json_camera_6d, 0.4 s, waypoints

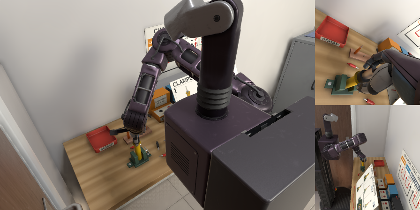R -84 136 806, 6 81 58, -14 -57 81, 36, tips 13 15 105, 20 63 105, 5 64 106, -8 34 55, -18 32 50. Base. Camera 697, -6 -81 -58
{"arm": {"position": [-0.084, 0.136, 0.806], "rotation": [-0.988, 0.128, -0.082, -0.141, -0.565, 0.813], "gripper": 0.036, "thumb": [0.013, 0.015, 0.105], "index": [0.020, 0.063, 0.105], "middle": [0.005, 0.064, 0.106], "ring": [-0.008, 0.034, 0.055], "little": [-0.018, 0.032, 0.050]}, "base": [0.000, 0.000, 0.000]}

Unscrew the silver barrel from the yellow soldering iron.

{"arm": {"position": [-0.087, 0.137, 0.804], "rotation": [-0.933, -0.160, 0.321, 0.354, -0.558, 0.751], "gripper": 0.036, "thumb": [0.013, 0.015, 0.105], "index": [0.020, 0.063, 0.105], "middle": [0.005, 0.064, 0.106], "ring": [-0.008, 0.034, 0.055], "little": [-0.018, 0.032, 0.050]}, "base": [0.000, 0.000, 0.000]}
